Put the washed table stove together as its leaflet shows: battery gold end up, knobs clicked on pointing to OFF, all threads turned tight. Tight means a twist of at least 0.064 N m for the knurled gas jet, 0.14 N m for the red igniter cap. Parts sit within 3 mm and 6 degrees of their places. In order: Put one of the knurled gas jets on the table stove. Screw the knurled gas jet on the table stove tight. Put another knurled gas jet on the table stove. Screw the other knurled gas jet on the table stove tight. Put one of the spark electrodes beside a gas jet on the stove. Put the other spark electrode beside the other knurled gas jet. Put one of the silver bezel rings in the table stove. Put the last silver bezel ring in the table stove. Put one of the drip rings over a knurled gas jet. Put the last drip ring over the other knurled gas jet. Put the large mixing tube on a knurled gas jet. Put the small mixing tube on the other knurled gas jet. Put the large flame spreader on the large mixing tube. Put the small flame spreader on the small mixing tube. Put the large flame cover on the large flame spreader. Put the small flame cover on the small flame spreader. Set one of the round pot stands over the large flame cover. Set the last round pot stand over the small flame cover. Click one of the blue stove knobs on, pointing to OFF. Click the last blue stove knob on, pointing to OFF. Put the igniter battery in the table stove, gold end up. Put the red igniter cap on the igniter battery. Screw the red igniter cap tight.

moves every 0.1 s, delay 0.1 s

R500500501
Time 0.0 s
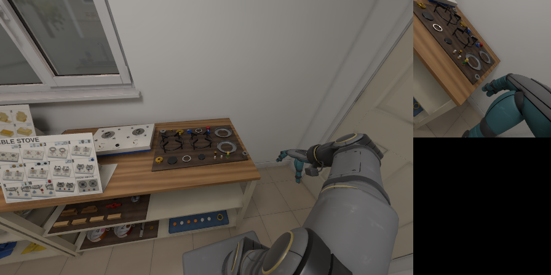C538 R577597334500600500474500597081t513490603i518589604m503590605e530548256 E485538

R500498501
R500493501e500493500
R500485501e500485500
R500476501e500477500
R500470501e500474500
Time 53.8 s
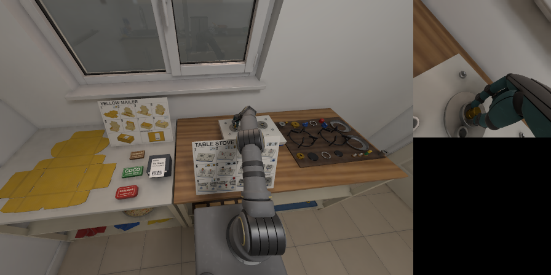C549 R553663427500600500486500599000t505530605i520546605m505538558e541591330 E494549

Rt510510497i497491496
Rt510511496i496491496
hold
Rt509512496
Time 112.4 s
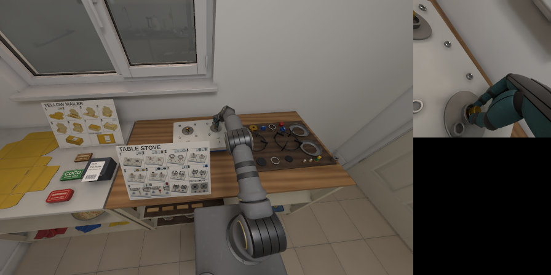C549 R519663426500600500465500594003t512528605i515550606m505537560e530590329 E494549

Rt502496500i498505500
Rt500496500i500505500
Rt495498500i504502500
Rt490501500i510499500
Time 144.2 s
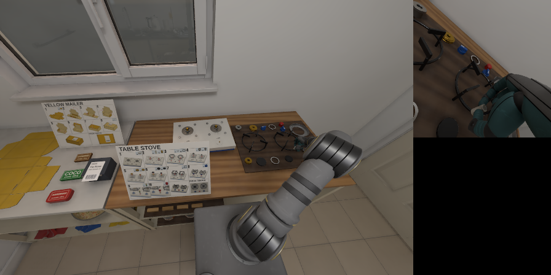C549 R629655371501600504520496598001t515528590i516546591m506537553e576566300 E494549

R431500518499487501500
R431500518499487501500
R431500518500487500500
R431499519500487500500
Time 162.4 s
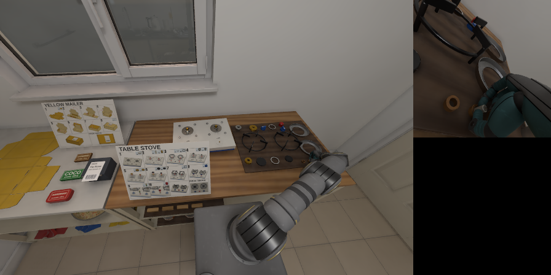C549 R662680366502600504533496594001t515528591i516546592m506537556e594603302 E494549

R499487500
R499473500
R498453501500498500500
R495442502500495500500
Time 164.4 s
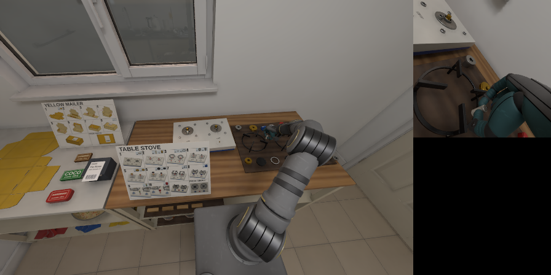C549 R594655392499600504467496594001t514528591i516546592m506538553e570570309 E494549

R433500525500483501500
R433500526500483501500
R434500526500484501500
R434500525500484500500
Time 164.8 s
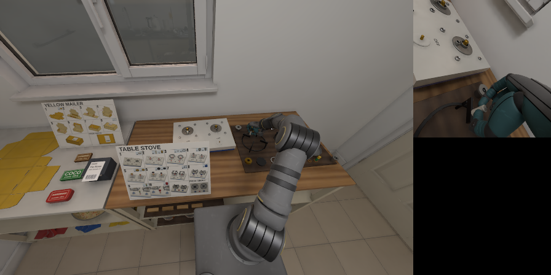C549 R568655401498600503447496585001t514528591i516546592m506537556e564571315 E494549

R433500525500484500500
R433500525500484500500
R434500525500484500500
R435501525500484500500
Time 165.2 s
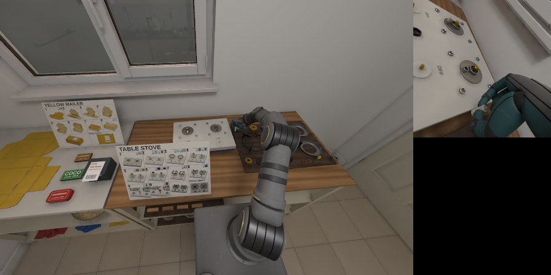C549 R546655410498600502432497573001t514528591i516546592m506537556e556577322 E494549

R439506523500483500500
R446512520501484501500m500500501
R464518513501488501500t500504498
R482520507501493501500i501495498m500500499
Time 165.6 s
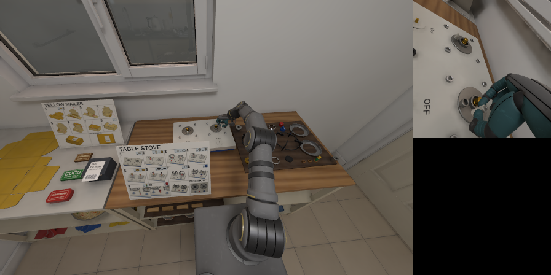C549 R524657418497600501419497559001t514528591i516546592m506537556e547590329 E494549

R495514502t501505498
hold
Rt501503499i500497498
R501500500
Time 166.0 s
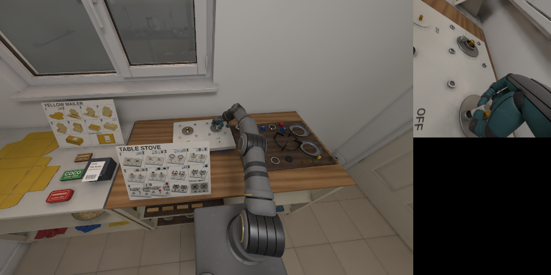C549 R520662420496600502415496553001t514528591i516546592m506537555e544598331 E494549

Rm500500501
hold
hold
hold
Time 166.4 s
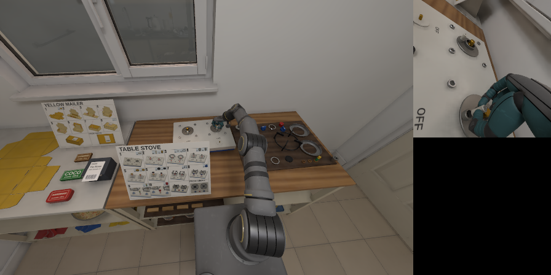C549 R520663420496600502416496553001t515528591i516546592m506537556e545598331 E494549

R501500500
hold
hold
R501499500
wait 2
R501501499499500499500
R501503498497500499500
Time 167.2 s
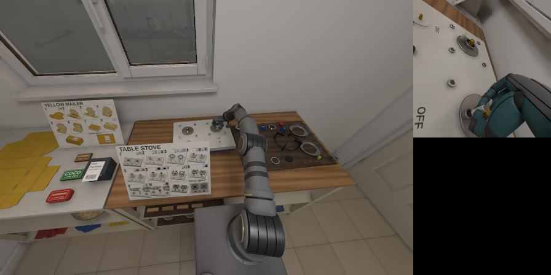C549 R520663420496600502416496553001t515528591i516546592m506537556e545598331 E494549

R500505498
R500505499
R500505500
R500504500
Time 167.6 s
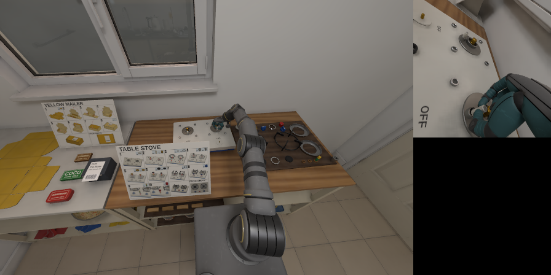C549 R520664419497600499416498554001t515528591i516546592m506537556e544600332 E494549

Rm500500501
Rt500504499i500496498
Rt500505498m500500499
Ri501495498
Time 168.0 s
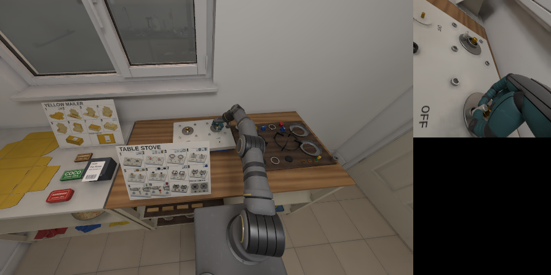C549 R520665419497600499416498554001t515528591i516546592m506537557e544601332 E494549

Ri501494497m500500498
R501501500t500506497m500500498
R501499500
R501496500m500501498
hold
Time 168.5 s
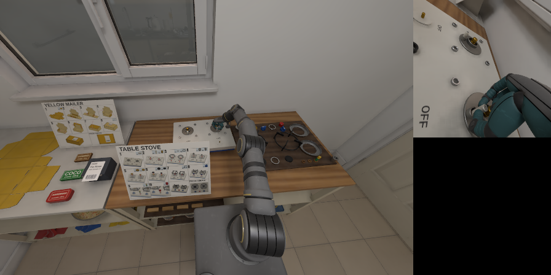C549 R520665419497600499416498554001t515528590i516546592m506537554e544601332 E494549

R500497501t501505499i501496498
R500500501t501503499i501497499m500500501
R500502501m500500502
R501503500m500499503
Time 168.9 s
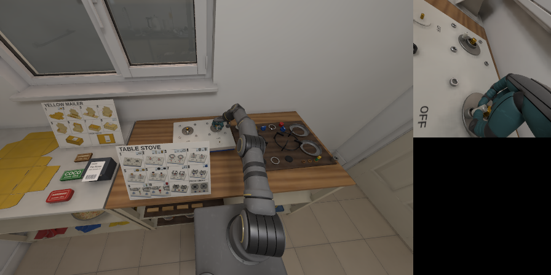C549 R520664419497600499416498554001t515528591i516546592m506538553e544601332 E494549

R500503499i500497498
R500503499
hold
Rt500504498i501496498
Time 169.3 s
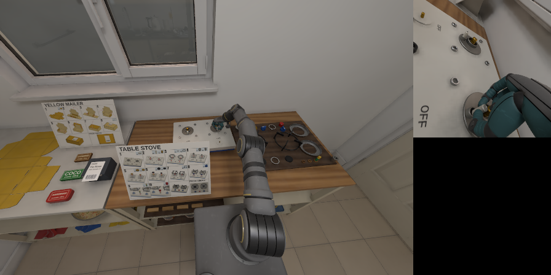C549 R520665419497600499416498554001t515528591i516546592m506537556e544601332 E494549

Rt500505498
Ri501495498m500501499
R501501500t500506498m500501498
R501498500i500494497
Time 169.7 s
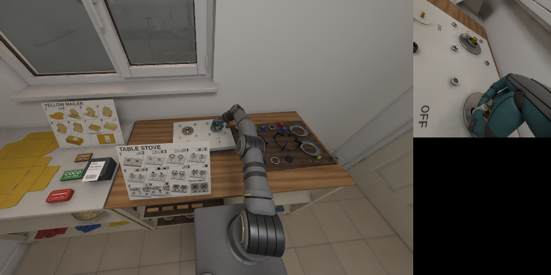C549 R520665419497600499416498554001t515528590i516546592m506537556e544601332 E494549

R501496500m500500498
R501496501i501494497
R500497501t500505498i501496498
R500500501t500503499i500497499m500500501
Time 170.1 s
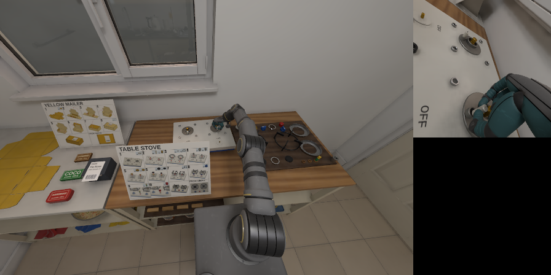C549 R520664419497600499416498554001t514528591i515546592m506537553e544601332 E494549

R500502500m500500502
R500503500i501497498m500500503
R500503500
hold
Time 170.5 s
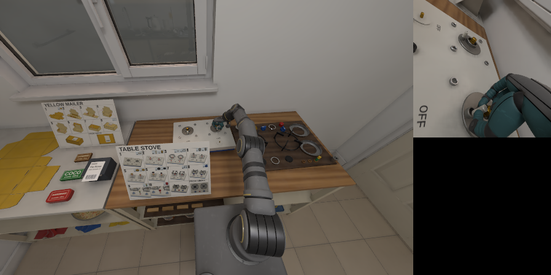C549 R520664420497600499416498554001t514528591i515546592m506537555e544602332 E494549

R500502500
Rt501504499
Rt501505498i500496498
Rm500500499
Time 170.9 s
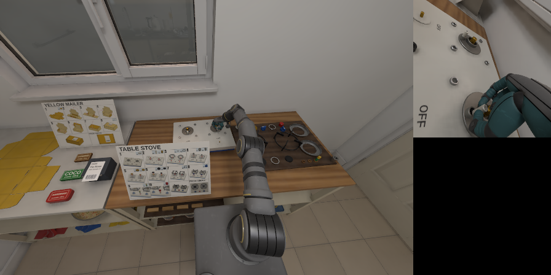C549 R520665420497600499416498554002t514528590i516546592m506537556e544602332 E494549

Rt501506498i501495498m500500498
R501498500i501494497
R501496499m500500498
Rt501506497i501494497
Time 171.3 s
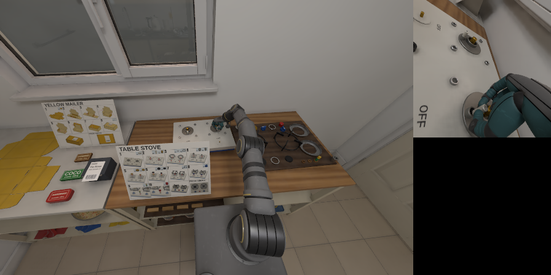C549 R520665420497600499416498554001t514528590i516546592m506537555e544602332 E494549

R500496498t501505498i501496498
R500498498t500503499i500497499
R501499498i500497499m500500502
R501501498
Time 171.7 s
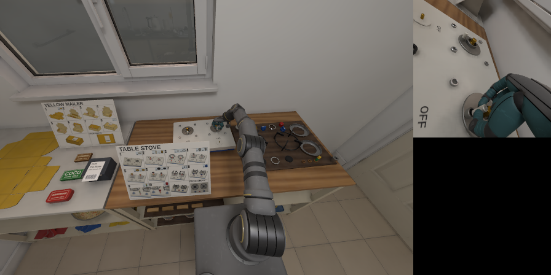C549 R520664419497600499416498554001t515528591i516546592m506537553e544600332 E494549

R501503499m500500503
R500503500
R500504500
hold
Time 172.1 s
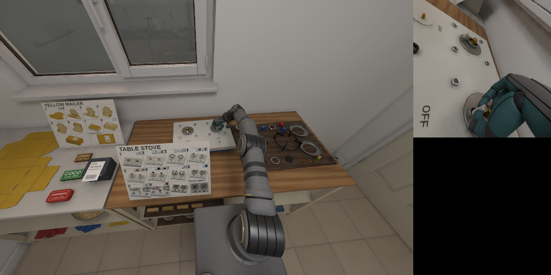C549 R520664419497600499416498554001t514528591i515546592m506537556e544600332 E494549

Ri501496498
Rt501504498m500500499
Rt501505498i501495497
Rm500500498
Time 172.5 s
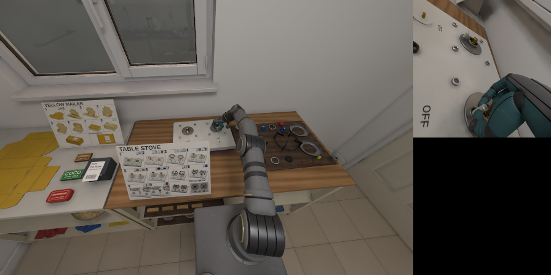C549 R520665419497600500416498554001t514528590i516546592m506537556e544600332 E494549

R501501500t501506498i501494497m500500498
R501499500m500500498
R501496500
R500496500m500500499
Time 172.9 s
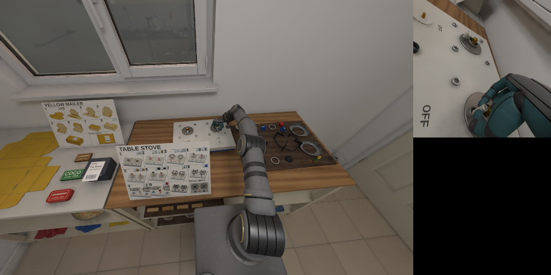C549 R520665419497600499416498554001t515528591i516546592m506537554e544600332 E494549

R499496500t501505498i501496498
Rt500503498i500497498m500500501
R499500500
R500502500t500503499m499500502
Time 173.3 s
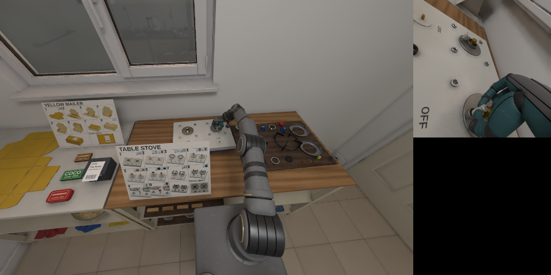C549 R520664419497600499416498554001t515528591i516546592m506537554e544600332 E494549

R500503500m499500502
R500503500
R500503500
hold
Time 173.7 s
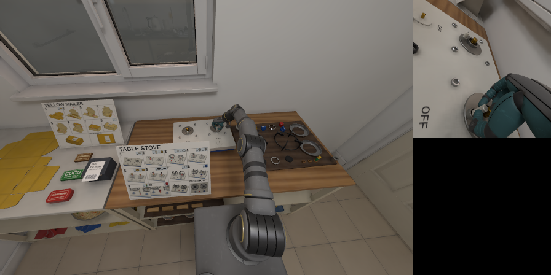C549 R520665419497600499416498554001t514528591i516546592m505537556e544600332 E494549

hold
Rt501504499
Rt501505498i501496498
Ri501495498m500500499
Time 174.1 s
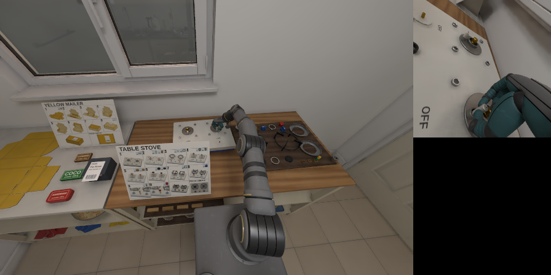C549 R520665419497600499416498554001t515528591i516546592m505537556e544600332 E494549

Rt500506498
R501498500t500506497i501494497m500500498
R501495500
R501492500m500501498
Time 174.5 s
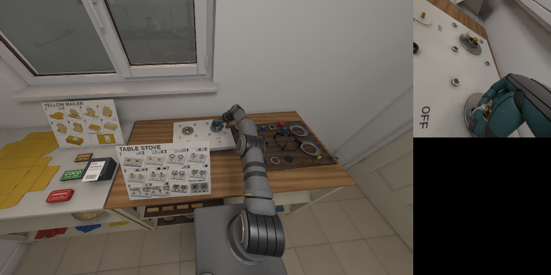C549 R520665419497600499416498554001t514528590i516546592m505537554e544600332 E494549

R500491500t501505498i501496498
Rt501503499i501497499m500500501
Rm500499502
Rm500499503
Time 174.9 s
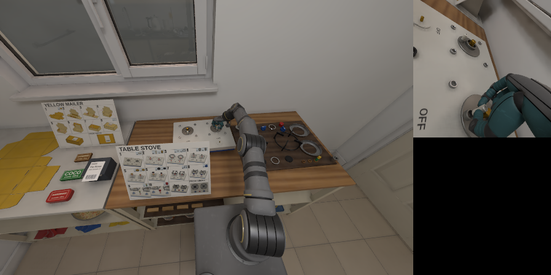C549 R520662419497600499416498554002t515528591i516546592m505538554e544599332 E494549

Rt500503499i500497498
hold
hold
R501499500501500501500
